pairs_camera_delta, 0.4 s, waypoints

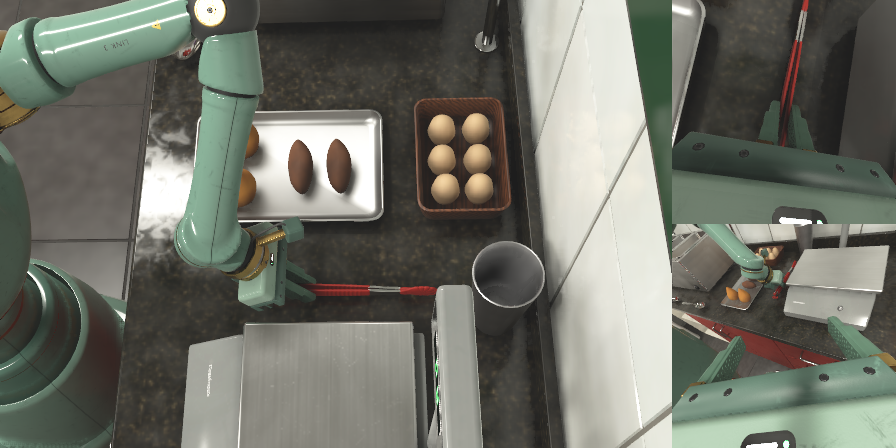R -427 221 968, 75 -22 62, 51 79 -33, 110. L -44 95 1293, 59 38 71, -2 89 -46, 13. Camera 1234, -4 -43 -90

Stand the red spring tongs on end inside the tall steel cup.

R: position x=+0 y=+0 z=+0 rotation rx=-0.1 ry=+0.0 rz=+0.0 | L: position x=+27 y=-17 z=-85 rotation rx=-18.4 ry=-11.0 rz=-11.3 grip=-13
